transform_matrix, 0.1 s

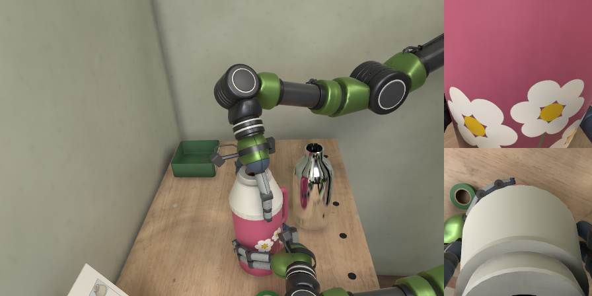R 632 210 209, 1 0 -100, 54 -84 0, 113, tips 0 -64 146, 12 66 147, -12 66 147. L 629 208 79, 72 -67 -18, -68 -73 0, 104, tips 0 59 146, 12 -62 146, -12 -62 147. Camera 507 735 686, 28 -79 -54, -96 -26 -11
right matrix: 0.841 0.540 0.007 0.632 0.540 -0.841 -0.002 0.210 0.005 0.005 -1.000 0.209; gripper: 0.113; thumb: 0.000 -0.064 0.146; index: 0.012 0.066 0.147; middle: -0.012 0.066 0.147
left matrix: 0.130 -0.679 0.722 0.629 -0.120 -0.734 -0.669 0.208 0.984 0.001 -0.177 0.079; gripper: 0.104; thumb: 0.000 0.059 0.146; index: 0.012 -0.062 0.146; middle: -0.012 -0.062 0.147

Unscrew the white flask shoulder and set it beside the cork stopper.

right matrix: 0.960 0.279 0.005 0.632 0.279 -0.960 -0.005 0.210 0.003 0.006 -1.000 0.209; gripper: 0.118; thumb: 0.000 -0.068 0.147; index: 0.012 0.069 0.148; middle: -0.012 0.069 0.148
left matrix: 0.154 -0.504 0.849 0.630 -0.087 -0.863 -0.497 0.208 0.984 0.002 -0.178 0.078; gripper: 0.089; thumb: 0.000 0.013 0.141; index: 0.012 -0.024 0.146; middle: -0.012 -0.024 0.146
